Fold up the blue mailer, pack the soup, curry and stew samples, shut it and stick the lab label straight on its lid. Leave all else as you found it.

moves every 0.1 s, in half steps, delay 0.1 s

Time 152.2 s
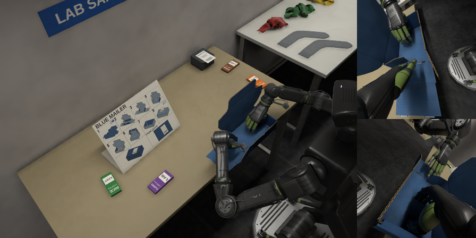C549 R591830515499600500428500431058t515510624i521584625m504583625r487586622l472588609e676807539 L549826468495597476462476411029t555396574i526357598m504348603r482355598l461379588e538802390

L547490539492468502500
L537492537494470501500i501497496m501498497
L525494529496476501500i501496495m500498497
L514498517496486501500m498500499r500499499
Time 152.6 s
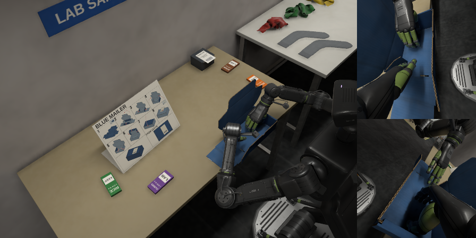C549 R591830516499600500428500431058t515511624i521584625m504584625r487586622l472588609e676807539 L558824476501595470484470406029t555396574i526360601m508345601r482356599l461379588e539803401

L506498507498494500500m497501502
hold
L500500502l499498497
L500500502m499501501r499498498
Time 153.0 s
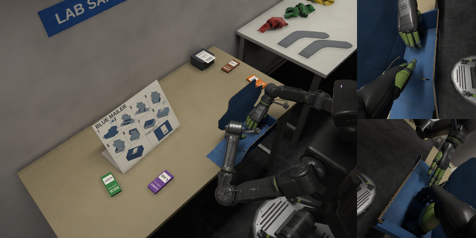C549 R591830516499600500428500431058t515511624i521584625m504584625r487586622l472588609e676807539 L559824477502595469489469406029t555396574i526359601m505346602r483356599l461379588e539804404

hold
Li500501500
Li500497496r499498497
hold
Lr499499498
